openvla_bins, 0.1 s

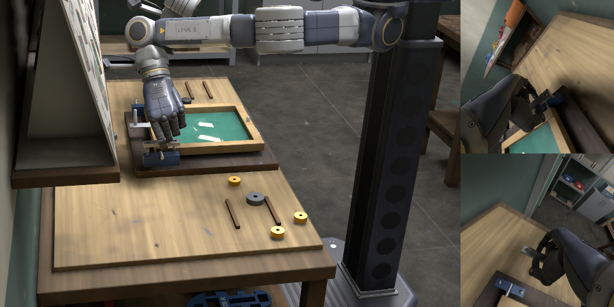R -197 -215 1711, -25 88 41, -23 -46 86, 6, tips 18 32 107, 18 60 108, 6 45 65, -10 42 58, -22 41 53. L -138 -16 1444, 15 86 49, -20 -46 86, 6, tips 18 -32 107, 18 -60 108, 6 -44 65, -10 -41 58, -22 -41 52. Base. Camera 727, 5 -89 -46

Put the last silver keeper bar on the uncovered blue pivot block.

128 128 128 128 128 128 9 128 128 128 128 129 128 128 128 129 128 128 128 128 128 128 128 128 128 128 128 128 0 128 128 128 128 128 128 128 128 128 128 128 128 128 128 128 128 128 128
